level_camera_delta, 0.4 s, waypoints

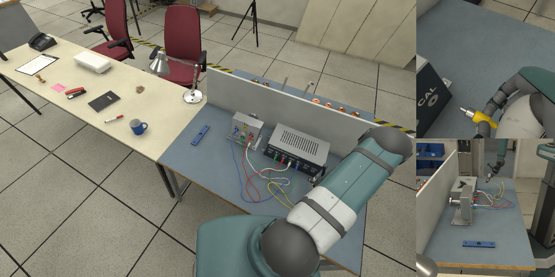R 548 938 399, -17 77 62, 83 45 -33, 0, tips 17 35 105, 18 57 108, 6 45 62. Base. Camera 1010, 0 81 59, 100 0 0

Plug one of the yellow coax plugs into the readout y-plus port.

R468522546498517522499t503515492i503486490m500500500 B500500500
